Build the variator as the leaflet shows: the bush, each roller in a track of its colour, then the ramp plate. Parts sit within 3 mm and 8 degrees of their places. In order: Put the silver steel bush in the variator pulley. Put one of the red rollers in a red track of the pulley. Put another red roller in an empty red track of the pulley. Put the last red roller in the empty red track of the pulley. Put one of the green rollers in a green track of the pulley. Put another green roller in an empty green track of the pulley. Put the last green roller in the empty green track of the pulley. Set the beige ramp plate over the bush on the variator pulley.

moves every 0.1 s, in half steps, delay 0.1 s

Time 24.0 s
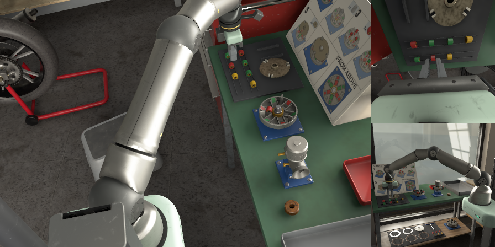C551 R505750515500600500517500401016e474658436

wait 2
R497508500500500500509
R493520498
R493530498
R494534500
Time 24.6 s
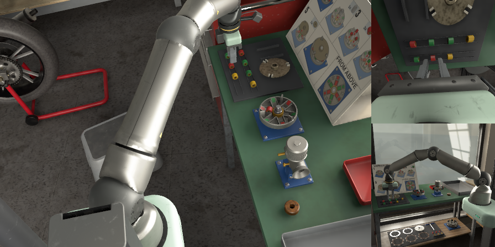C551 R504752515500600500517500401025e474658437

R497532500
R497524500
R500510500
hold
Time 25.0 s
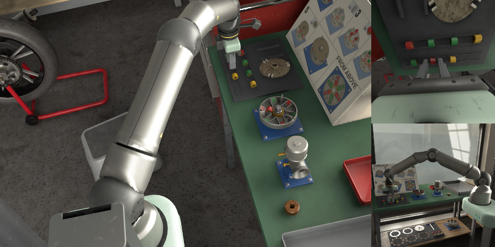C551 R503758515500600500517500401025e474661438

R500500500
hold
R500500500501500501475
hold
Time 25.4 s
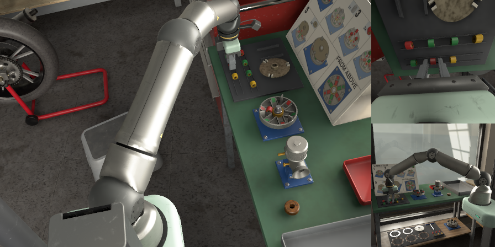C551 R503759515500600500517500401022e474661438

R500500500500500500500
hold
R500498500
R501490499
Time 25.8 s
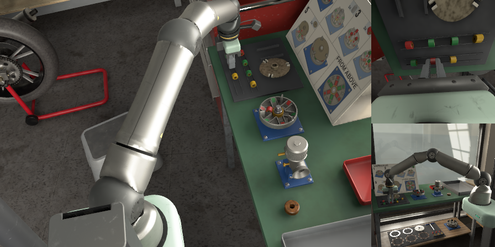C551 R503759515500600500517500401013e475661438

R500478500
R501456499
R503436494500498500500
R516428476500492500500
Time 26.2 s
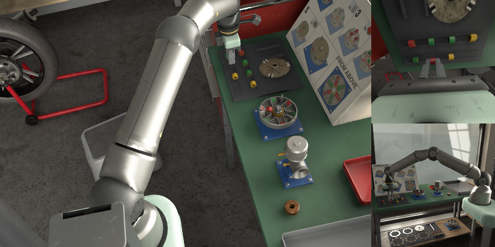C551 R504752514500600500517500401013e474658437

R529434455499486501500e519446456
R543458433499480501500
R552482419500476500500
R556496415500474500500
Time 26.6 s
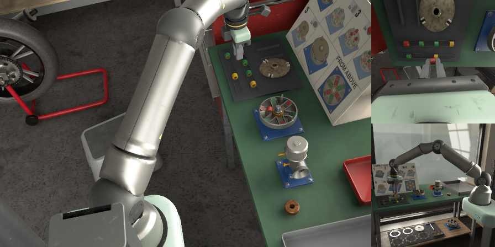C551 R511740503500600500529500404013e477647428

R558498413500474500500
R558500413499474501500
R556500412499474501500
R555500413500474500500
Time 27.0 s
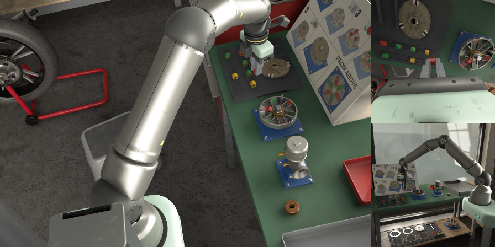C551 R523740484500600500548500412013e484638416

R555500413500474500500e531478442
R555502416499480499500e532484447
R551506426500486500500e525490457
R535518444500492500500e519498473
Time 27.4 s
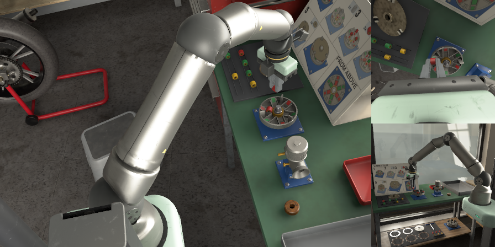C551 R535740465500600500562500422013e490633404

R523528464
R510524485
R503518494
R500510500
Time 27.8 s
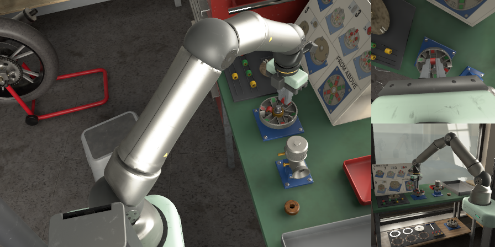C551 R540745458500600500564500423013e494634400

R500506500
hold
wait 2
R500500500
R497504500
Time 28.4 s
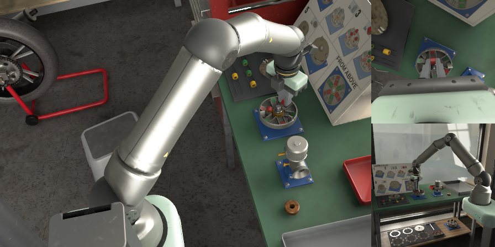C551 R540746458500600500564500423013e494634400

R497508500
R499508499
R501508499
R500508500
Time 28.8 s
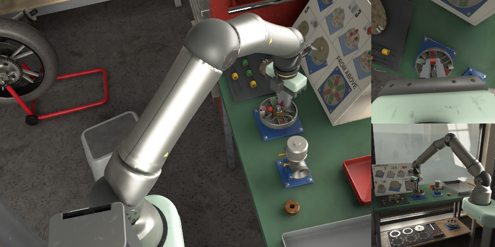C551 R539748458500600500564500423013e494635401

R501510501
R500510500
R500508500
R500508500
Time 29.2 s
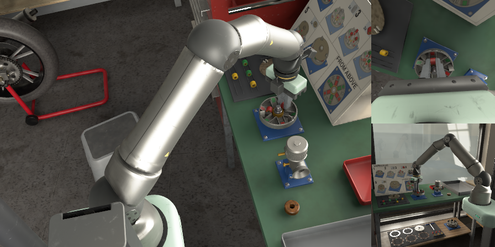C551 R539750458500600500564500423013e495636401

R500506500
hold
hold
R500500500500498500510
R500500500500498500503
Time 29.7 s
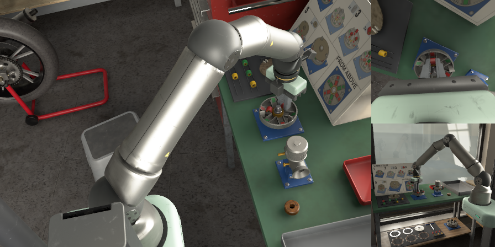C551 R539751458500600500564500423013e495636402

hold
hold
hold
hold
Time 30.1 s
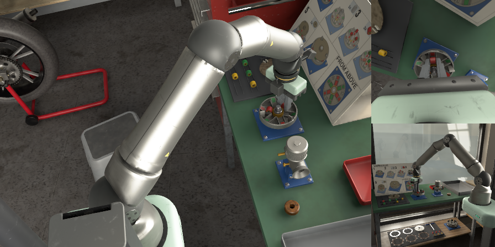C551 R539751458500600500565500424016e495636402

hold
hold
R500494500
R500484500
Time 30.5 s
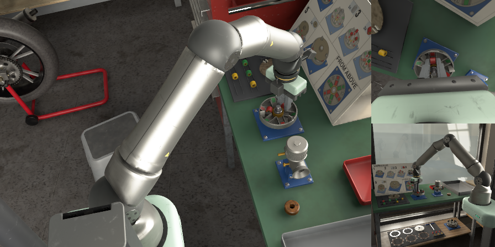C551 R539750458500600500565500424016e495636402

R500472500
R500466503
R494464517500502500500
R485470537500504500500
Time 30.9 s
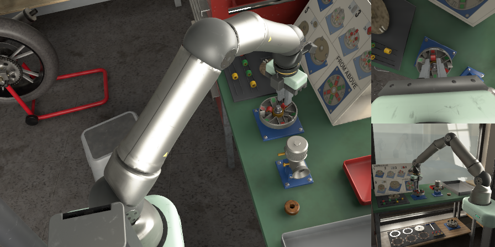C551 R539744458500600500564500423016e493634400

R475484563500508497500
R469496586501514496500
R465502598504520493500
R465500598504524490500e472526558
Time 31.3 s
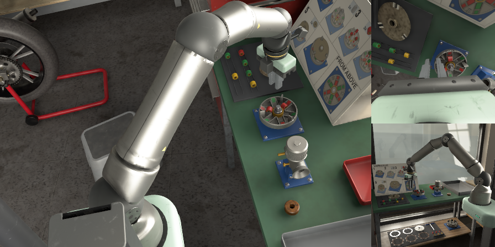C551 R534741474502600501558500418016e490635407

R463500600504526490500
R465500601504526490500
R463500603504526490500
R463500600504526490500
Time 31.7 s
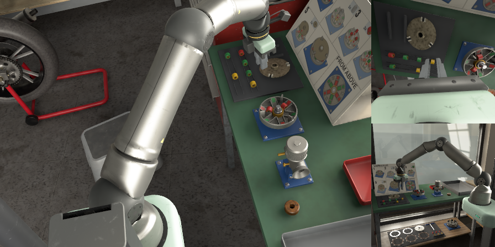C551 R526741496510599503540498409016e483642421

R463500600506526492500
R465500598506524492500
R465506596503520492500
R468516587503514494500
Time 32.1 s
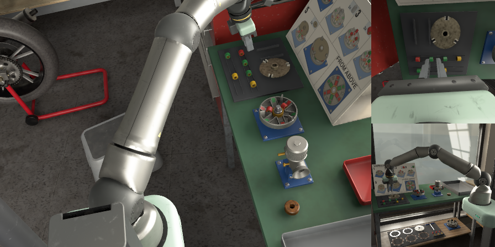C551 R518741518517598503522499402016e474655435

R478530560
R490538532501502499500
R497532514
R499520504501500499500
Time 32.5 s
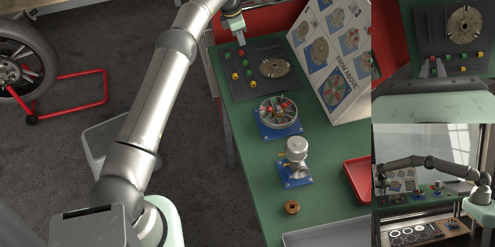C551 R514748529519598503517500401016e471673444

R500508500
R500504500
hold
hold
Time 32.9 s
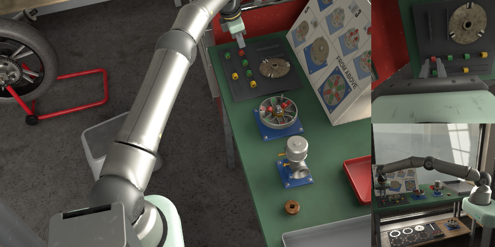C551 R514750530519598503517500401016e470674445

hold
R497510500500500500509
R494520500
R494530500
R496534499
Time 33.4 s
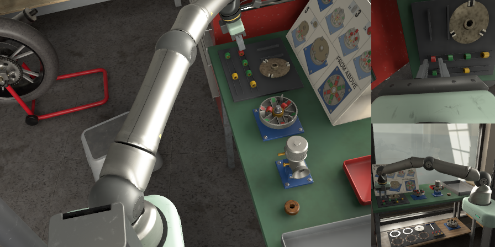C551 R513752530519598503517500401025e470675445

R497532500
R499522501
R500510500
hold
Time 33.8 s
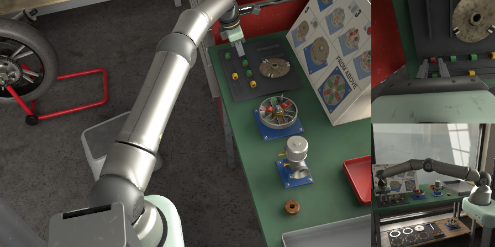C551 R512758530519598503517500401025e470678446

hold
hold
R500500500500500500475
hold
hold
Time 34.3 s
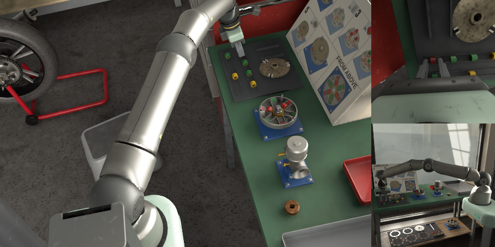C551 R512759529519598503517500401023e470678446

hold
R500494500
R500486500
R500468500
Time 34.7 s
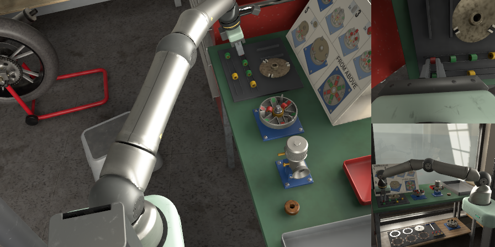C551 R512758529519598503517500401013e470678446

R501446499500498500500
R504432485499492501500
R510428465497480503500
R518442441496466504500e523402449
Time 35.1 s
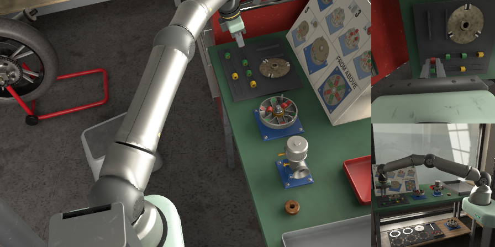C551 R513746527519598504522500402013e470670444

R522468420494454503500e533402437
R525490408493446504500
R525498406491442506500
R528500406491440506500
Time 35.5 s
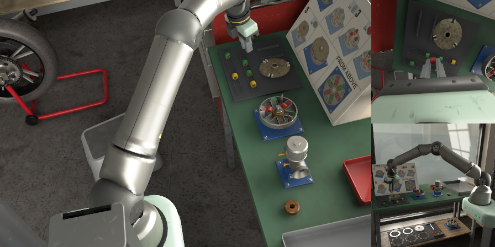C551 R518740510514599506555497417013e476649431

R528500406493440507500
R527500404493440507500
R527500404493440504500
R525500406493442504500
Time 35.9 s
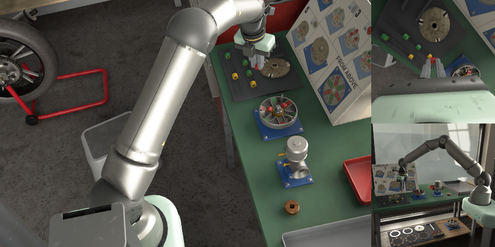C551 R524740488508600506587496451013e484638416

R527500404491442506500
R528500403491440506500e536480431
R528500403493442504500e535482430
R528500406496452504500
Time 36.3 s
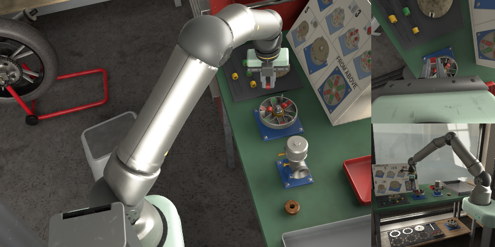C551 R530740467502600502600498494013e492632401

R527502410496464504500
R522512425496478501500
R515524449
R507528473499498501500
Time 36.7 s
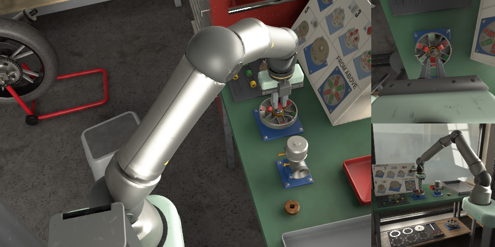C551 R535741449500600500599500517013e496629388

R504522490
R501514499
hold
R500502500
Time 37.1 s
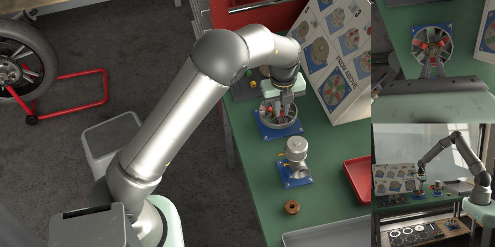C551 R536746447500600500598500518013e497630388

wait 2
R500502500
R500506500
R499508499
R500508500
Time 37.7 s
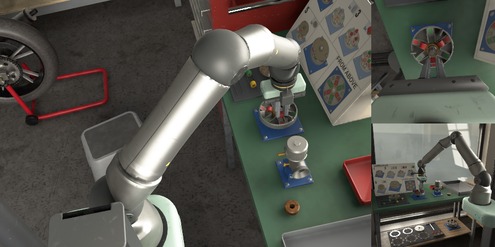C551 R536747447500600500598500517013e498631388

R500508500
R500510500
R500510500
R500508500
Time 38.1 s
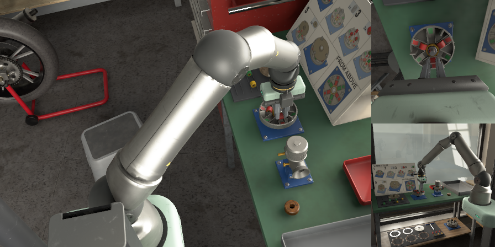C551 R535749447500600500598500517013e498632389

R500508500
R500508500
R500506500
hold
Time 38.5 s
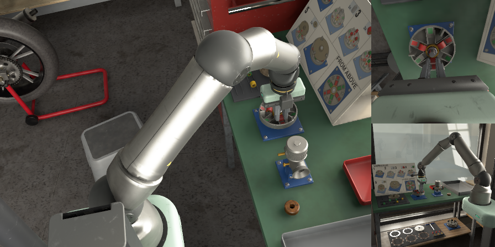C551 R536750447500600500598500517013e499633389

hold
R500500500500500500510
R500500500500500500503
hold
hold
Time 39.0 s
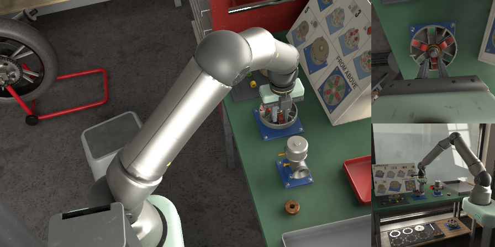C551 R535750447500600500598500517018e499632389

hold
hold
hold
R500494500
R500484500
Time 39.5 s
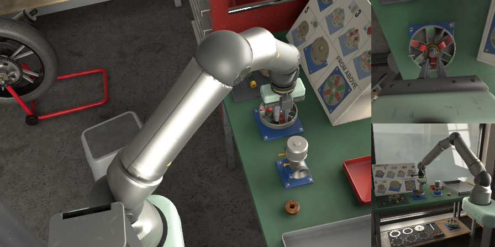C551 R536751447500600500598500517016e499633389

R500474500
R500468503
R497466514500504500500
R492468530500510500500
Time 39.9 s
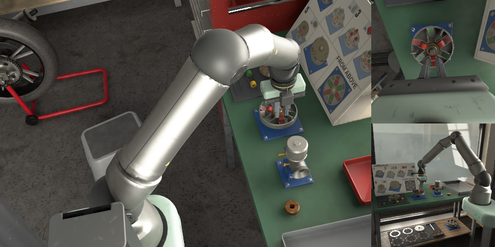C551 R535745447500600500598500518016e497630388

R485482548500524500500
R481494563500542500500
R481500569500554500500
R481500566500558500500e487518549
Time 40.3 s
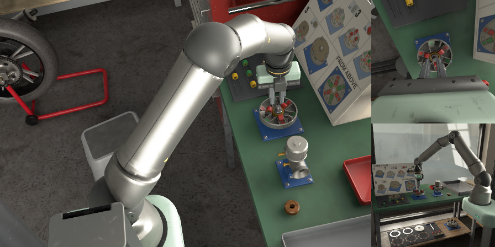C551 R533741457500600500600500499016e494630394

R481502563500560500500e487520546
R483500563500560500500
R483500563500560500500
R481500563500560500500
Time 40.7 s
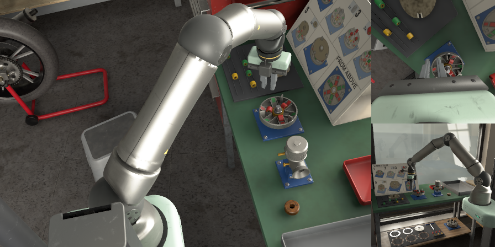C551 R529741471500600500589500455016e491635405

R481500563500560500500
R481500563500562500500
R482500562500562500500
R482502565501560499500
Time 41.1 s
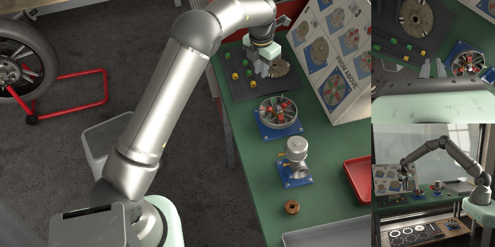C551 R525741485500600500559500419016e486640416

R481508569501554499500
R481514569500544500500
R485528551500528500500
R492538530
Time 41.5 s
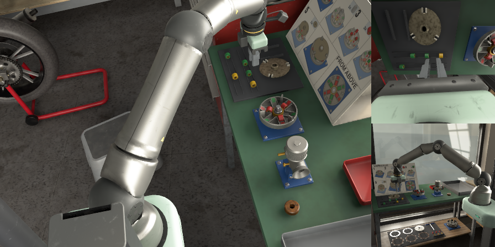C551 R521743500500600500522500402016e481649427

R498530513
R499520504500500500500
R500510500
hold
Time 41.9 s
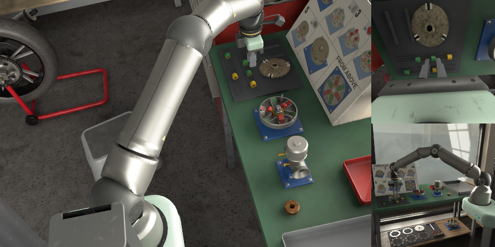C551 R520749504500600500517500402016e481654431

R501500499
hold
hold
R500500500
R500502500500500500509
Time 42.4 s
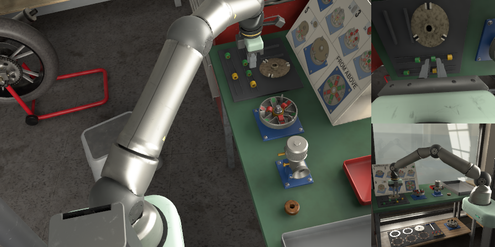C551 R520750504500600500517500402016e481655431

R497510500
R496520499
R494530497
R496534499e508512503
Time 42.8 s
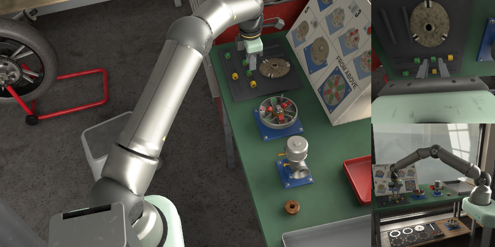C551 R519752504500600500517500402025e481655431

R497530500
R500522500
R499512501
hold
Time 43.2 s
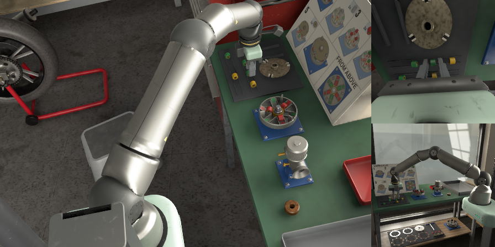C551 R519758504500600500517500401025e482658432

hold
hold
R499500499500500500475
hold
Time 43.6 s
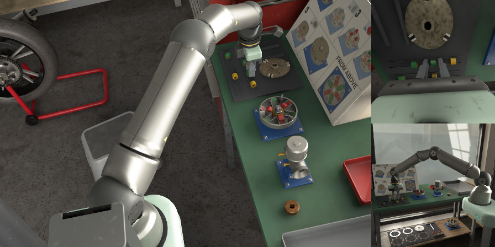C551 R519759504500600500517500402020e482658432

R500500500
hold
R500494500
R500484500
R501466499
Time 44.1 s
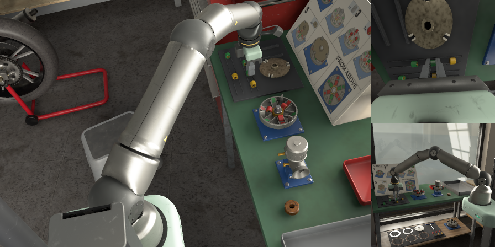C551 R518758504500600500517500402013e482658432

R503442497500502500500
R507428482500508500500
R516428459500514500500
R529446435500522500500
